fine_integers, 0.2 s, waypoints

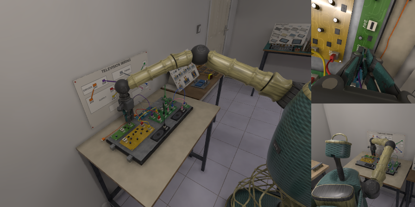R 948 -188 84, -1 0 -100, 90 -44 -1, 8. Base. Camera 584 549 718, 20 -81 -55, -98 -20 -7
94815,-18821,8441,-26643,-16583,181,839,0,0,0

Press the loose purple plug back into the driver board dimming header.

95200,-17973,7552,-26644,-16592,173,742,-1,-1,-2
